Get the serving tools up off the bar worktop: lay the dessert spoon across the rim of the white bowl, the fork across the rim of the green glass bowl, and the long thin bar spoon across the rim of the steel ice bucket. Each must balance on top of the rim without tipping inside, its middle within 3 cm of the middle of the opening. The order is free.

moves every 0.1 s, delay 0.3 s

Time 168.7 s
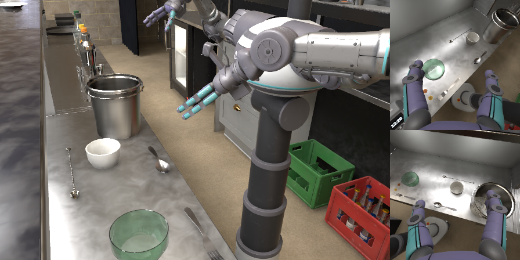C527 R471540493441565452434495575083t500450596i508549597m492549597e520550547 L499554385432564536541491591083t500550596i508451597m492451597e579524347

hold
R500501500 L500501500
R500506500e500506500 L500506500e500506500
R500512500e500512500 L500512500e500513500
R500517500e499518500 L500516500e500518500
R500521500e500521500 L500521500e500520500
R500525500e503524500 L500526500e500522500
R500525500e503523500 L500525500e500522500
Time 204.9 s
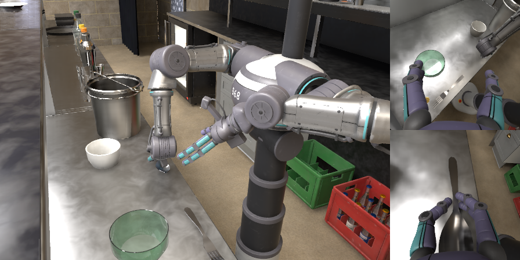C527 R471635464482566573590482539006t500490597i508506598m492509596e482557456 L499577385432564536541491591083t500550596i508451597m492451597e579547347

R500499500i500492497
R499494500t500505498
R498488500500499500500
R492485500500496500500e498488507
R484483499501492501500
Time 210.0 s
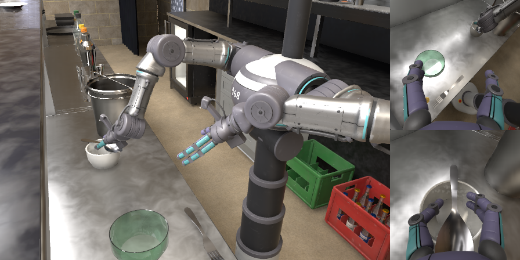C527 R429621462436558550551483585032t500478596i508521597m492521597e479551463 L499577385432564536541491591083t500550596i508451597m492451597e579547347

R523475506e510470508
R527472507
R528472508
R524477507
R517483504
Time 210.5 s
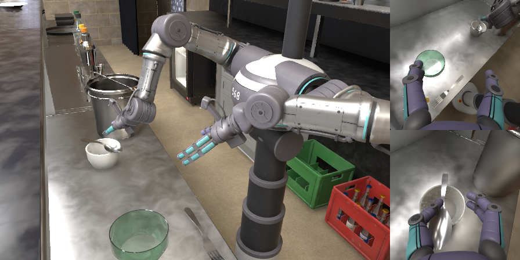C527 R437609464435558550551483585032t500478596i508521597m492521597e483538465 L499577385432564536541491591083t500550596i508451597m492451597e579547347

R509490502
R504496501
hold
hold
hold
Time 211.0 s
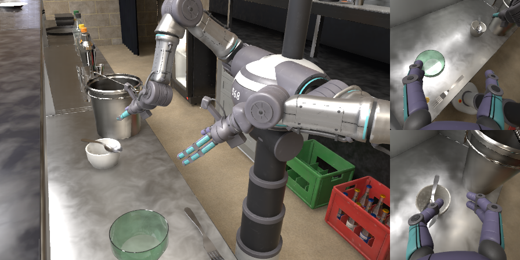C527 R447599467435558550551483585032t500478596i508521597m492521597e490526468 L499577385432564536541491591083t500550596i508451597m492451597e579547347

L498501499499500501500
L493504495498499503500
L487507490496498506500e494493501
L483511487493499510500e490489502
L482515486490502512500e487487503
L484519487489507512500e483485504
L491523491488513511500e482486504
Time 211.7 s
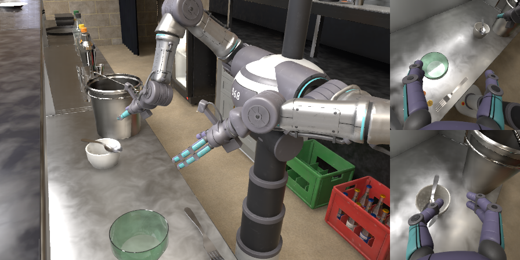C527 R447599467436558550551483584032t500478596i508521597m492521597e490526468 L496579383429562533540496592083t500550596i508451597m492451597e577546347

L501526496489519508500e481486505
L512530501490524504500e480487506
L523532505492528499500e480488507
L531530505494528494500e481490507
L535526503496525491500e484492507
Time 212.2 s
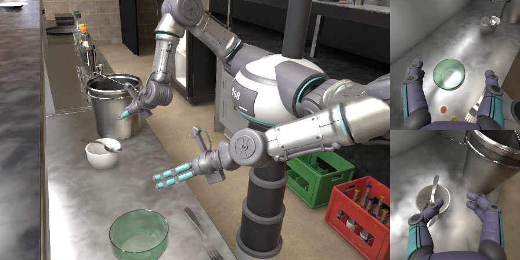C527 R447599467436558550551483584032t500478596i508521597m492521597e490526468 L490590377423553536554523581083t500550596i508451597m492451597e568538349

L533520501498521490500e487494506
L525513500499515492500
L514506500500507495500
L505501500500502498500
hold
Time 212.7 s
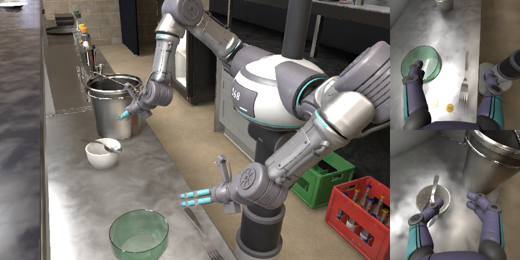C527 R447599467436558550551483584032t500478596i508521597m492521597e490526468 L506606379453564561587521545083t500550596i508451597m492451597e559533353

hold
L498510503t500499500i500501500m500501500
L496521506t500495500i500505500m500505500
L495526507t500492500i500508500m500508500
L495527507t500490500i500510500m500510500
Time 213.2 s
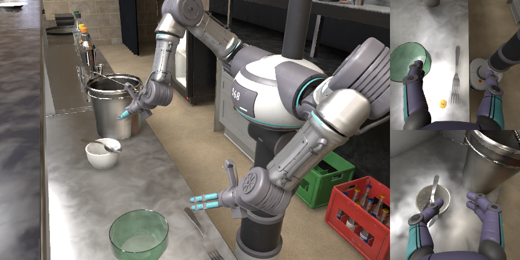C527 R447599467436558550551483584032t500478596i508521597m492521597e490526468 L510607379460566564590517539083t500550596i508451597m492451597e558532353

L497522506t500490500i500510500m500510500
L498515504t500491500i500511500m500511500
L498508502t500493500i500511500m500511500
L499503501t500495500i500511500m500511500
Lt500495500i500511500m500511500
